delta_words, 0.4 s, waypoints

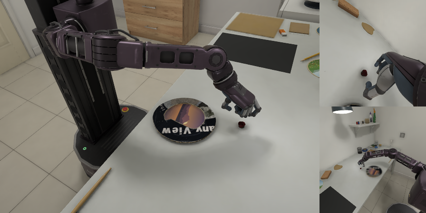R 206 495 481, 0 100 0, 88 0 -47, 30, tips 13 10 91, 13 68 91, 5 36 62, -8 34 55, -18 33 50. Camera 547, -4 68 73, 100 6 0

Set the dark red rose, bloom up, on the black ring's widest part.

R right 16 down 41 near 6 open 1t500500500i500500500m500500500r500500500l500500500
